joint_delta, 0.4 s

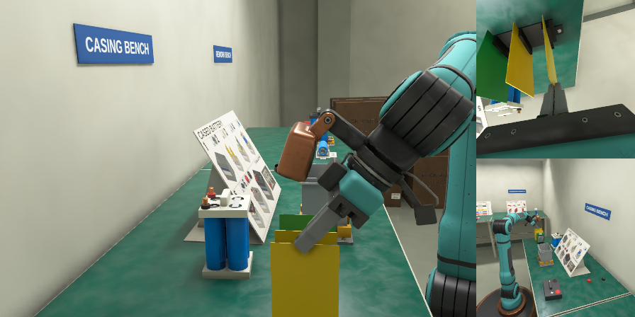R joints -70 -1 100 -40 68 78, 403 561 166, 64 4 -77, -6 100 0, 1. Camera 350 1092 403, 25 -94 -22, -97 -25 -4

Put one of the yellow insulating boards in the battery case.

R502496418518568441499
